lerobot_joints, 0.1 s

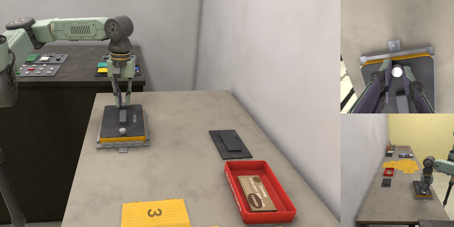R joints -98 96 77 127 77 96 69, 536 210 61, 0 0 -100, 99 -16 0, 18. Torso joints 613. Base. Camera 566 -630 459, 14 87 -47, 99 -14 3
{"j1.pos": -98.1, "j2.pos": 96.2, "j3.pos": 77.1, "j4.pos": 126.5, "j5.pos": 77.1, "j6.pos": 96.5, "j7.pos": 69.3, "grip.pos": 15, "t1.pos": 613.4, "forward.pos": 0.0, "left.pos": 0.0, "turn_left.pos": 0.0}

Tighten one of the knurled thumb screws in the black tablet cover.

{"j1.pos": -97.8, "j2.pos": 94.5, "j3.pos": 76.5, "j4.pos": 127.0, "j5.pos": 78.5, "j6.pos": 97.9, "j7.pos": 98.9, "grip.pos": 12, "t1.pos": 615.4, "forward.pos": 0.0, "left.pos": -0.1, "turn_left.pos": 0.0}
